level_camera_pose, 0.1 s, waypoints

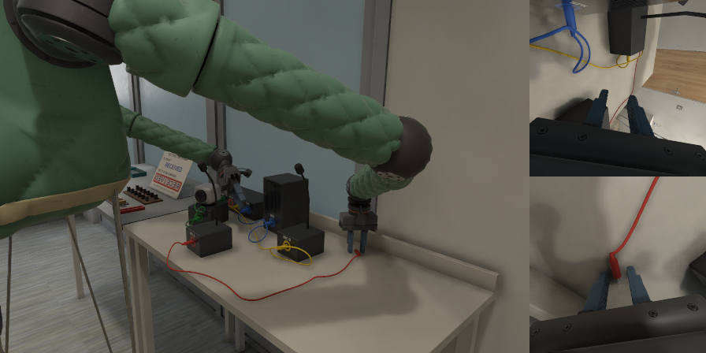R 297 526 1151, -1 100 0, -100 -1 -9, 29. L -78 403 1261, 42 56 -72, 12 -82 -56, 31. Base. Camera 539, 0 24 97, 100 0 0
R574631538499600500400499491029 L480601565542556428512418444031 B500500500

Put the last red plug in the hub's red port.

R574631538500600500400500492029 L481601565541556428513419443031
